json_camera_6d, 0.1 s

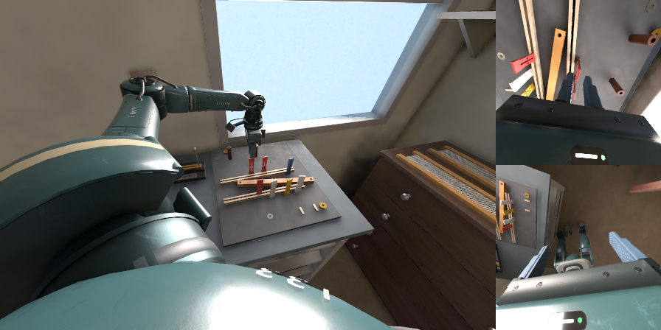R 363 18 92, 0 74 67, 68 49 -54, 110. L 16 -49 673, -1 74 67, -13 -67 74, 20. Base. Head 47 42. Camera 548, 0 -74 -67
{"right": {"position": [0.363, 0.018, 0.092], "rotation": [0.732, -0.456, 0.506, 0.681, 0.491, -0.543], "gripper": 0.110}, "left": {"position": [0.016, -0.049, 0.673], "rotation": [-0.992, 0.077, -0.100, -0.126, -0.666, 0.736], "gripper": 0.020}, "base": [0.000, 0.000, 0.000], "head": [0.821, 0.734]}

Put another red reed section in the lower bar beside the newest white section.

{"right": {"position": [0.363, 0.018, 0.092], "rotation": [0.732, -0.456, 0.506, 0.681, 0.491, -0.543], "gripper": 0.110}, "left": {"position": [0.016, -0.032, 0.688], "rotation": [-0.992, 0.077, -0.100, -0.126, -0.666, 0.735], "gripper": 0.020}, "base": [0.000, 0.000, 0.000], "head": [0.820, 0.734]}
